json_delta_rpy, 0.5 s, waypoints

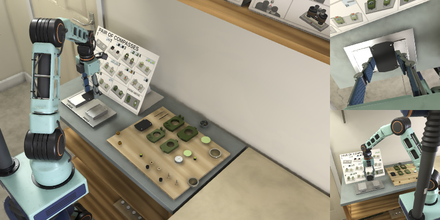R 417 322 111, 0 0 -100, 3 -100 0, 59. Base. Camera -271 -859 1147, 53 54 -65, 72 -69 2

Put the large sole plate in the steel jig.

{"arm": {"position": {"x": -21.5, "y": 82.1, "z": -23.2}, "rotation": {"roll": 0.4, "pitch": -0.1, "yaw": 0.0}, "grip": 0.37}, "base": {"forward": -0.1, "left": -0.1, "turn_left": 0.0}}
